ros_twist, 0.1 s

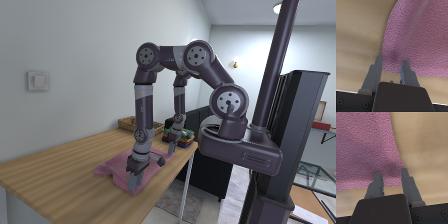R 345 -191 29, 8 0 -100, 0 -100 0, 34. L 345 204 31, 7 0 -100, 0 -100 0, 34. Base. Camera 40 714 463, 37 -91 -19, -91 -40 14

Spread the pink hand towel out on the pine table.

right_twist: {linear: {x: 0.000, y: 0.018, z: 0.154}, angular: {x: 0.00, y: 0.00, z: 0.00}}
right_gripper: {position: 0.034}
left_twist: {linear: {x: 0.000, y: -0.008, z: 0.144}, angular: {x: 0.00, y: 0.00, z: 0.00}}
left_gripper: {position: 0.034}
cmd_vel: {linear: {x: 0.000, y: 0.000}, angular: {z: 0.00}}
